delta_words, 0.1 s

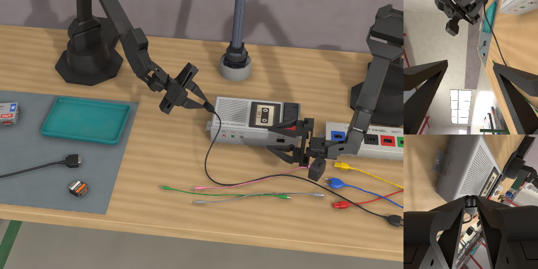R 3 1256 1404, 79 62 0, 56 -72 41, 15. L 178 1232 1237, -99 1 15, 2 100 3, 66. Camera 1368, 0 70 71, 100 0 0

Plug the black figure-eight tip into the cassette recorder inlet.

R right 40 up 1 near 36 tipaway 8 cw 3 tipright 11 close 4 L right 0
